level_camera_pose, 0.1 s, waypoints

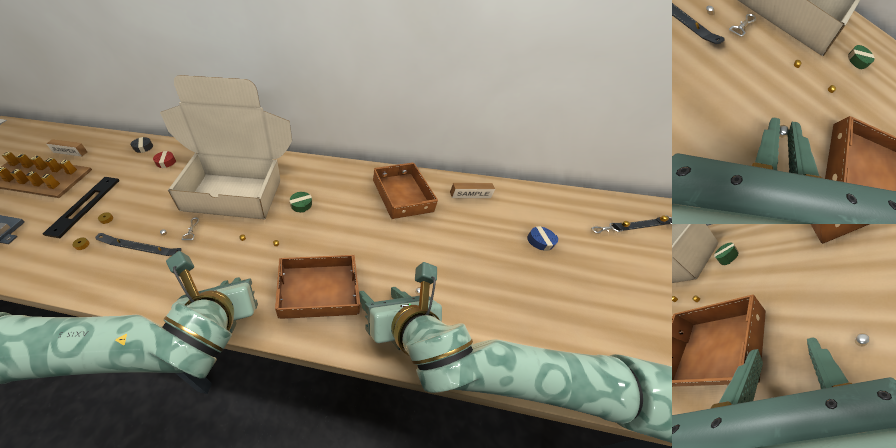R 82 524 290, -24 62 74, 97 13 21, 54. L -193 503 299, -10 66 74, 97 -10 22, 12. Base. Head 0 48. Camera 1330, 0 74 67, 100 0 0
R521631322476562574597513521054 L452626325490566574597490522012 B500500500 E500500

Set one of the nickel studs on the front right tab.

R521631322475562574597513521054 L462622325496585552581472552000 E497499
